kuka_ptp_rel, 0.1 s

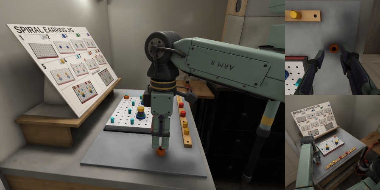R joints -87 98 76 113 77 99 152, 606 218 66, 0 0 -100, 0 100 0, 39. Torso joints 618. Base. Camera 601 588 345, 14 -91 -38, -99 -14 -1

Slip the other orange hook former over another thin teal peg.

PTP_REL {A1 -0.21, A2 -0.29, A3 0.35, A4 0.21, A5 0.38, A6 -0.24, A7 0.11}
